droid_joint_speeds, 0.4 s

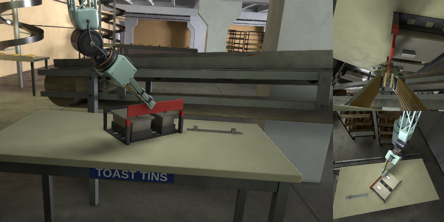R joints 21 40 130 34 -39 -8, 733 -404 159, 48 -57 -67, 77 64 0, 4. Torso joints 225. Base. Camera -323 -491 423, 96 1 -27, 3 -100 6

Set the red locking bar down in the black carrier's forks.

[0.00, 0.03, 0.00, -0.02, -0.02, 0.03, 1.00, 0.000, 0.000, 0.000, 0.000]
